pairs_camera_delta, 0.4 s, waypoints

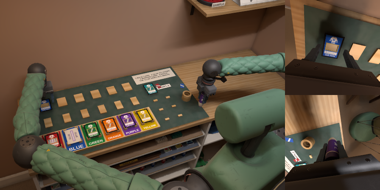R 318 21 1509, -7 72 69, 39 66 -64, 29. L -526 37 1521, -7 72 70, 92 -23 32, 74. Base. Camera 1163, 7 -72 -69

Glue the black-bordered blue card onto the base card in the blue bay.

R: position x=-1 y=+0 z=+0 grip=-8 | L: position x=-2 y=+11 z=+11 rotation rx=+0.1 ry=-0.2 rz=-0.6 | base forward=+0 left=+0 turn_left=+0.1
